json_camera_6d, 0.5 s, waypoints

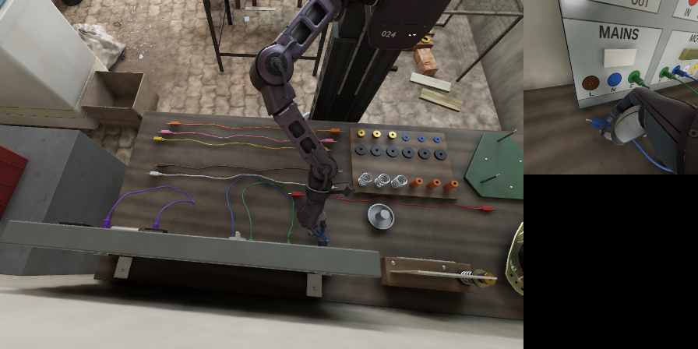R 164 165 697, 41 68 60, -73 64 -23, 2, tips 15 28 104, 13 49 106, 6 37 57, -8 35 50, -18 34 46. Base. Camera 739, -3 -36 -93
{"arm": {"position": [0.164, 0.165, 0.697], "rotation": [0.546, 0.347, -0.763, -0.731, 0.642, -0.230], "gripper": 0.002, "thumb": [0.015, 0.028, 0.104], "index": [0.013, 0.049, 0.106], "middle": [0.006, 0.037, 0.057], "ring": [-0.008, 0.035, 0.050], "little": [-0.018, 0.034, 0.046]}, "base": [0.000, 0.000, 0.000]}

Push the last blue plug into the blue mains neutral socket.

{"arm": {"position": [0.164, 0.169, 0.707], "rotation": [0.546, 0.347, -0.762, -0.730, 0.643, -0.231], "gripper": 0.000, "thumb": [0.015, 0.030, 0.104], "index": [0.013, 0.047, 0.106], "middle": [0.006, 0.037, 0.056], "ring": [-0.008, 0.035, 0.050], "little": [-0.017, 0.034, 0.046]}, "base": [0.000, 0.000, 0.000]}
